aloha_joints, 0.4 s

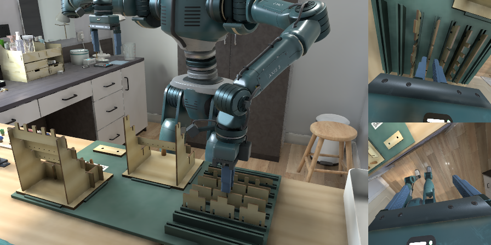R joints 88 59 -72 138 -79 101 -100, 298 -199 312, 1 0 -100, 0 -100 0, 110. L joints 82 59 -111 76 94 -62 -59, 483 426 79, 0 -1 -100, -97 -26 0, 17. Torso joints 483. Base. Camera 1035 727 487, -73 -57 -38, -61 79 -1
[1.434, 1.027, -1.941, 1.318, 1.635, -1.080, -1.021, 0.15, 1.530, 1.024, -1.262, 2.407, -1.385, 1.770, -1.745, 1.00, 0.483, 0.000, 0.000, 0.000]

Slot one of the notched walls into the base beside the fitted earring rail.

[1.370, 0.990, -1.936, 1.261, 1.633, -1.026, -1.035, 0.15, 1.530, 1.024, -1.262, 2.407, -1.385, 1.769, -1.745, 1.00, 0.483, 0.000, 0.000, 0.000]
